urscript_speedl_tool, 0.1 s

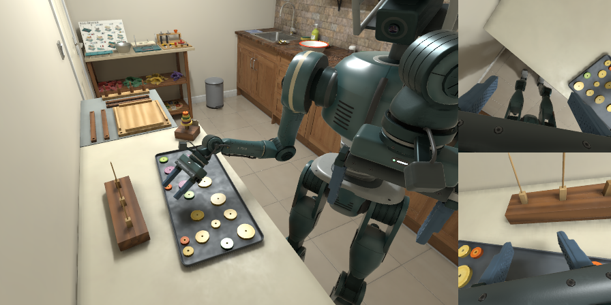R -194 607 648, -65 52 -55, -65 0 76, 69. L 212 286 257, 0 100 0, -80 0 60, 110. Base. Camera 690, 0 57 82, 100 0 0

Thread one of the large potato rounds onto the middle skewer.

speedl(in_tool([-0.093, -0.103, -0.118, 0.26, -0.59, -0.25]), a=5) # right
rq_move(96) # right
speedl(in_tool([0.000, 0.000, 0.000, 0.00, 0.00, 0.00]), a=5) # left
rq_move(0) # left
set_base([0.000, 0.000, 0.00])
